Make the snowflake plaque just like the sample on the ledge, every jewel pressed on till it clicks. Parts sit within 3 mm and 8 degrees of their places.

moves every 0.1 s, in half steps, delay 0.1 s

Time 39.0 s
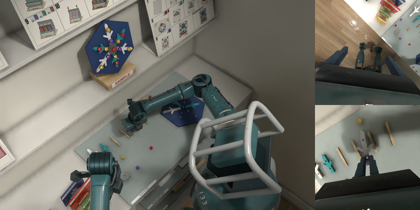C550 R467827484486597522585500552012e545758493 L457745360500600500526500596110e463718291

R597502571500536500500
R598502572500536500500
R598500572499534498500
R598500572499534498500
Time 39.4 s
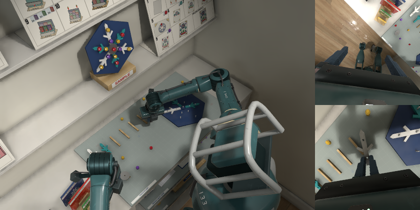C550 R488828500492597525596500527012e564754496 L457745360500600500526500596110e463718290

R598500572500536500500
R597500571500536500500
R597500571500534500500
R592500566500532500500
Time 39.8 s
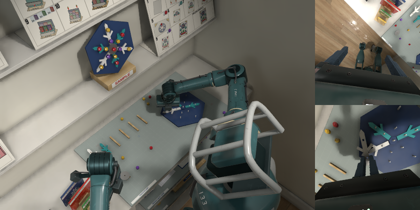C550 R509827516499597526600500502012e580747495 L457745360500600500526500596110e463718291

R581502559502528499500
R565502548502524499500
R544506532499516498500
R528508521500510500500
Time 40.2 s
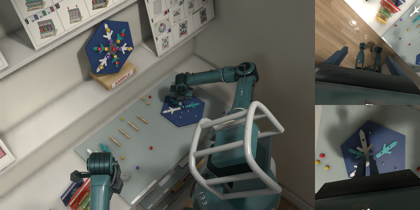C550 R527828528505597526598500480012e589742493 L457745360500600500526500596110e463718291

R513508511
R505508504500502500500
hold
R499504498
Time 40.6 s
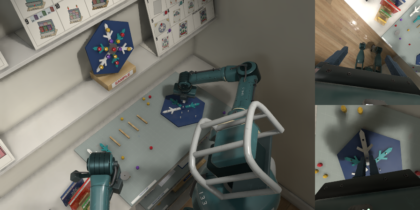C550 R530829531506597525597500476012e589742493 L457745360500600500526500596110e463718291

R500502500
hold
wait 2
R500502500
R500506500
